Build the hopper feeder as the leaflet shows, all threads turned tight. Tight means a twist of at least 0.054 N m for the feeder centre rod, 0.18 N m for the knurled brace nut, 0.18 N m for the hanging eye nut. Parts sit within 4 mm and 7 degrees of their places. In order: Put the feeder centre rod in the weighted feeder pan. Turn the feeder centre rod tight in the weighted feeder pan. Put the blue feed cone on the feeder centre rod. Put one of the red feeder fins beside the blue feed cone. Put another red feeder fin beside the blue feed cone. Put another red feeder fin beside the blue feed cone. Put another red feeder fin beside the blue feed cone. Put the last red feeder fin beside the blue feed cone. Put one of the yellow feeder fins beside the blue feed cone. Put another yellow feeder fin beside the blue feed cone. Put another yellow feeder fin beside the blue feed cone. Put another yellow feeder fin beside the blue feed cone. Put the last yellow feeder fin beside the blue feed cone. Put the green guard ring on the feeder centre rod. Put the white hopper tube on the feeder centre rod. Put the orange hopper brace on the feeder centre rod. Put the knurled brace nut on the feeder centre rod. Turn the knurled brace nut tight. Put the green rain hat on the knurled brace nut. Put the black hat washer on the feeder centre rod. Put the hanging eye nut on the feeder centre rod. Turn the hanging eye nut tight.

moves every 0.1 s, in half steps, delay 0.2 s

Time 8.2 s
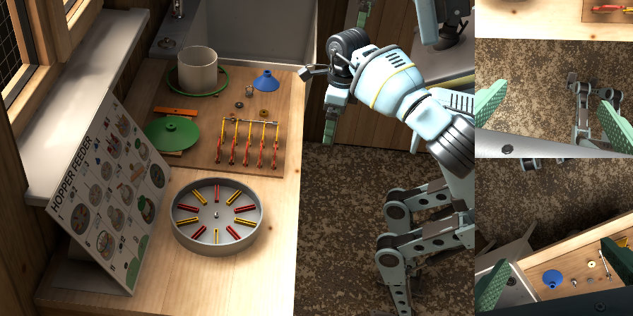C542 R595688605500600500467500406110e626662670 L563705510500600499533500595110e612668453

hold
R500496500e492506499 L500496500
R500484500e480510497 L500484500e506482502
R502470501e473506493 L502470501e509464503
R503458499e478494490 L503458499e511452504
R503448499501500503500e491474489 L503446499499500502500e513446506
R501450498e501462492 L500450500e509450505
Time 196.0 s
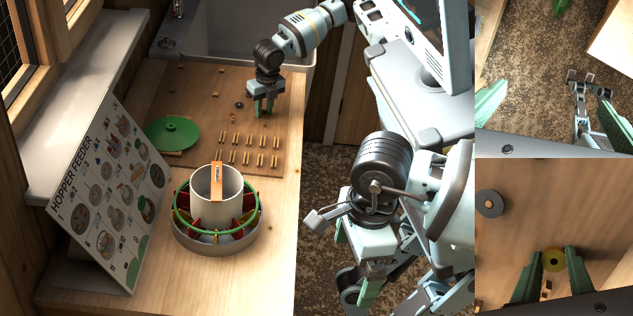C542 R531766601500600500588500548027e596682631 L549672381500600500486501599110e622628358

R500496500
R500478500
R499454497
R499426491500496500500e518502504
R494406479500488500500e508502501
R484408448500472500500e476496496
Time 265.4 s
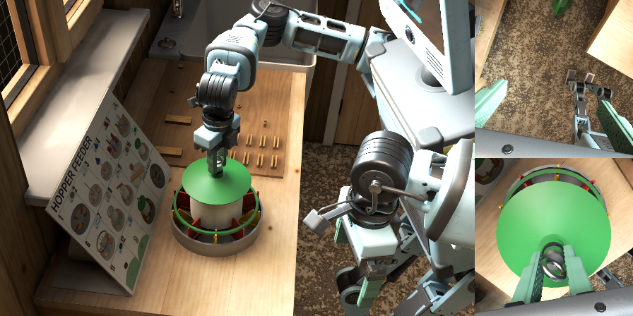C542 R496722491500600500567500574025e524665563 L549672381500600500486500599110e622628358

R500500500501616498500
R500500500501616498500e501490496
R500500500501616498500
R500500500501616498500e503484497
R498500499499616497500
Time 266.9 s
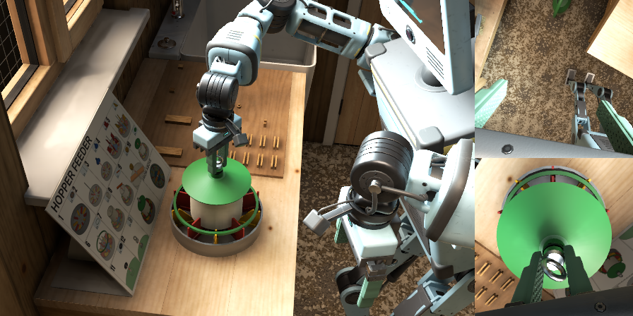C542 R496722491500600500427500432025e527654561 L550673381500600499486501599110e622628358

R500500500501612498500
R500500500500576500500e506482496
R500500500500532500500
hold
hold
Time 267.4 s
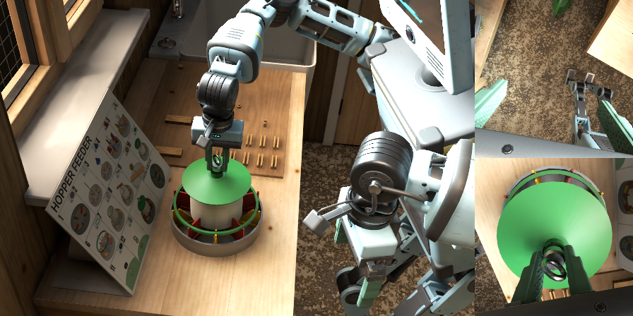C542 R496722491500600500401500512025e528649559 L549673381501600500486501599110e622628358

R498500499500500500516
hold
R500500500
hold
R500500500500496500500
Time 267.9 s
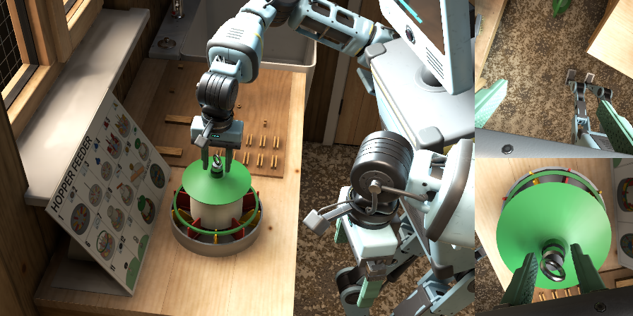C542 R496722491500600500401500513041e528648559 L549672381500600500486501599110e622628358

R500500500500462500500
R500500500500418500500
R500500500500392500500e495518509
R499500502500388500500
R500498500499386502500
R500500500499386502500e496514505
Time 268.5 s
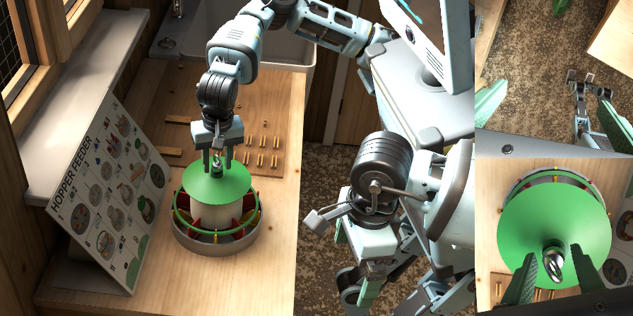C542 R496722491500600500407500463041e527652560 L549673381500600500486501599110e622628358

R500502500500386500500
R500500500500386500500
R500502500500388500500e495518503
R500500500499388502500
R500500500499386502500e497510501
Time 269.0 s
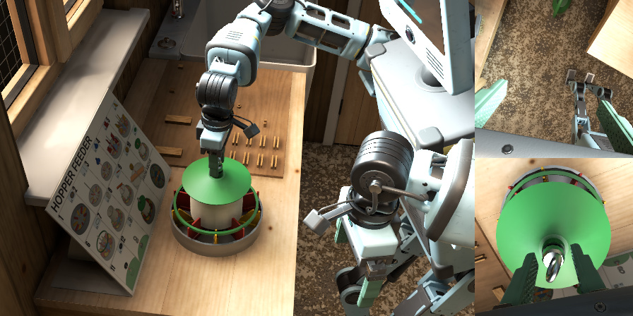C542 R496722491500600500486500401041e526657562 L549672381500600500486501599110e622628358

R500500500500386500500
R500500500502386501500
R500502500501386503500e497512501
R500500500499386502500
R500498500500388500500
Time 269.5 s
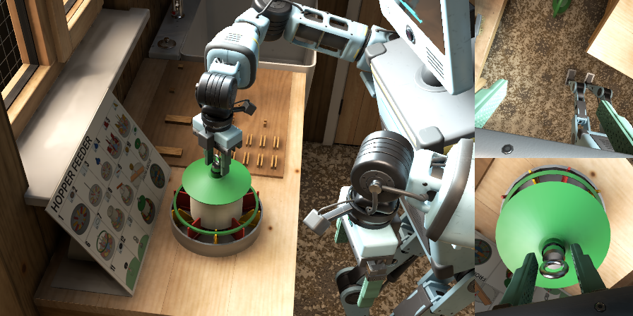C542 R496722491500600500579500439041e525661562 L549672381500600500486501599110e622628358

R500500500500388500500e497512501
R500500500500386500500
R500500500499386502500e499506502
R500500500499386502500
R500500500499386502500
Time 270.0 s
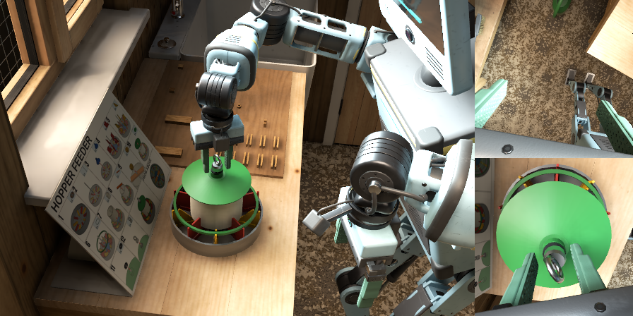C542 R496722491500600500592500539041e524664563 L549673381500600500486501599110e622628358

R500502500500386500500e498508499
R500500500500386500500
R500500500499388502500
R500500500499388502500e499506502
R500500500500390500460
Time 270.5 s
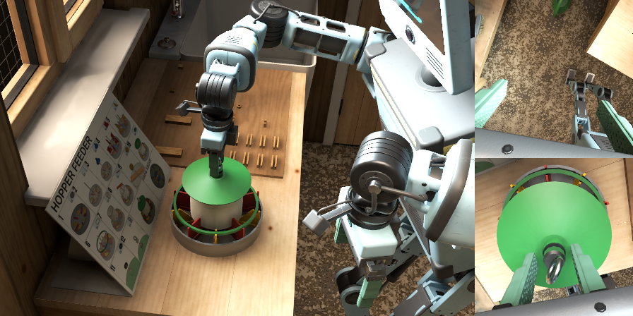C542 R496722491500600500511500599041e524666563 L549673381500600500486501599110e622628358

R500500500500424500500
R500502500500468500500
hold
R500500500500502500500
R500500500500538500500
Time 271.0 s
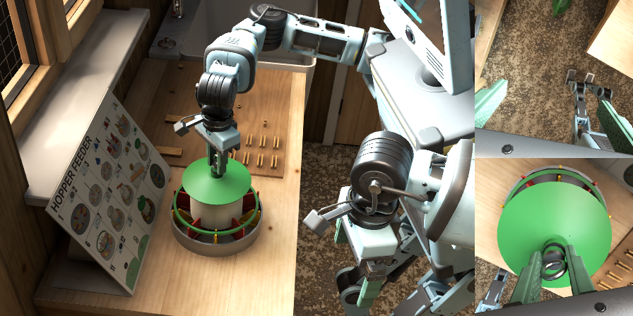C542 R496722491500600500439500579028e524668563 L549672381500600500486500599110e622628358

R500502500500584500500e502490501
R500502500500608500500
R500502500500612500500
R500502500501614498500e501490498
R500502500501614498500
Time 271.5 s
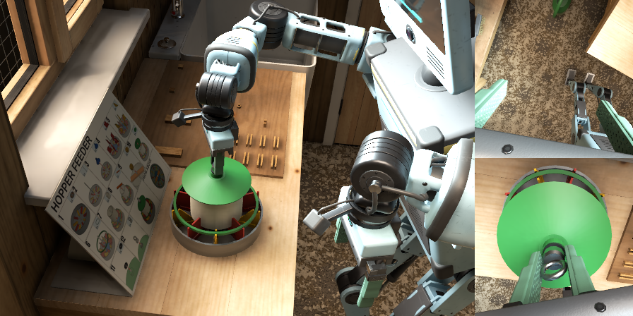C542 R496722491500600500485500599028e524667564 L549672381500600500486501599110e622628358

R500502500501614498500
R500500500501612498500e501488496
R498500499501614498500
R498500499501614498500
R498500499501614498500e502484494
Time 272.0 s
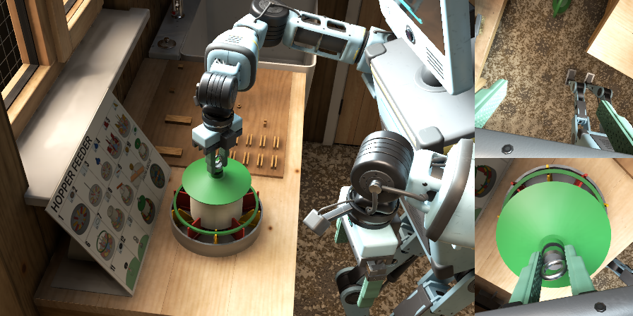C542 R496722491500600500579500562028e525665564 L549672381500600500486501599110e622628358

R498500499501614498500
R498500499501614498500
R498500499501614498500e502486494
R498500499499614497500
R498500499499614497500
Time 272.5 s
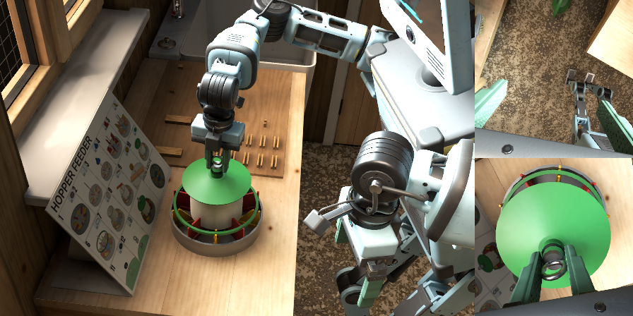C542 R496722491499600500592501462028e525661563 L550672381500600500486501599110e622628358

R498500499499614497500e503486497
R498500499499614497500
R497500501498614499500
R497500501500614500500e503486497
R497500501500614500500e505482497
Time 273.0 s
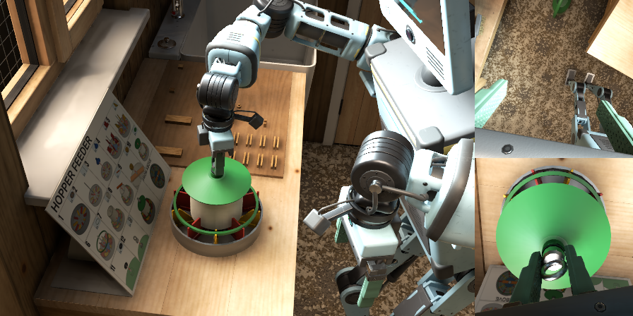C542 R496722491500600500512500401028e526658562 L550672381500600500486501599110e622628358

R497500501498614499500e505482497
R497500501499614497500
R497500501500614500500e506478494
R499500502500614500500
R499500502501610498500e506478489
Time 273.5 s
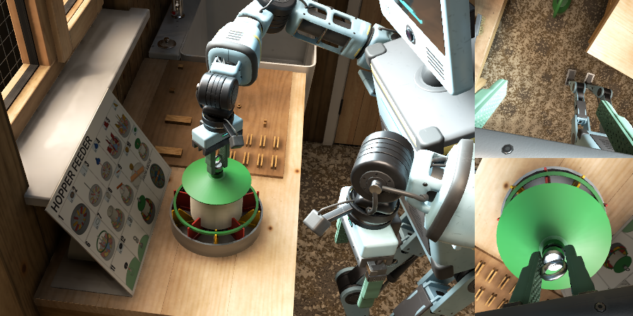C542 R496722491500600500419500441028e527654561 L550672381500600500486500599110e622628358

R499500502501576498500
R499500502500532500500
hold
hold
R500500500500498500513
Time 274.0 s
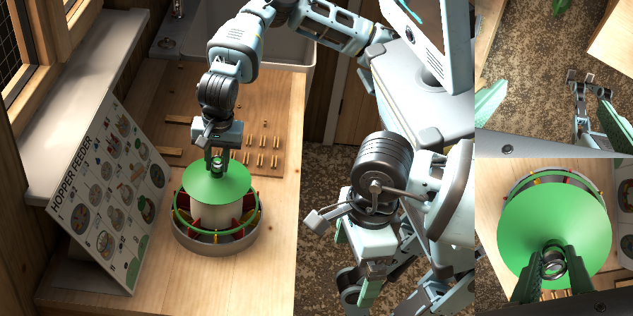C542 R496723491500600500401500513028e528649559 L549672381500600500486500599110e622628358

hold
hold
R500500500
R500500500500498500500
R500500500500462500500
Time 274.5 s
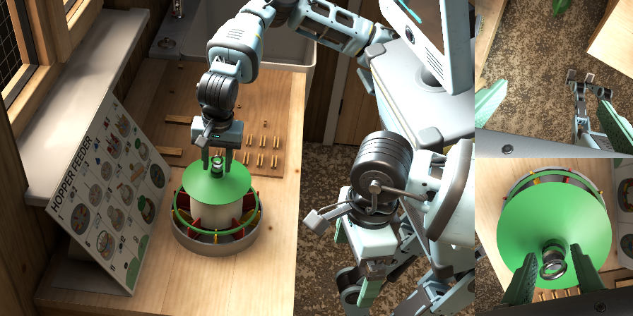C542 R496723491500600500401500513041e528649559 L549672381500600500486501599110e622628358

R500500500500418500500
R500502500500394500500e496516507
R499502502499388502500
R500500500499386502500
R500500500502386501500e495518503
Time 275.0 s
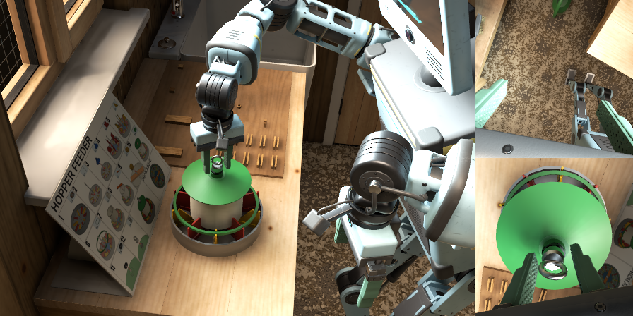C542 R496723491500600500411500454041e527652560 L549672381500600500486501599110e622628358

R500500500502386501500
R500500500500386500500e497514503
R500502500500386500500
R500498500499386502500
R500500500500386500500e497514503
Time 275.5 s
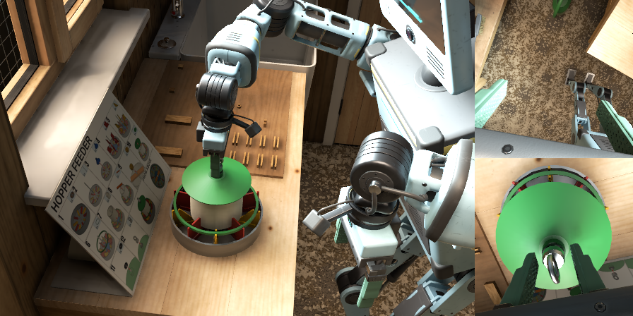C542 R496723491500600500497500400041e526657562 L549672381500600500486501599110e622628358

R500500500500388500500
R500500500500386500500e497510501
R500500500499386502500
R500500500499388502500e497510501
R500500500500386500500
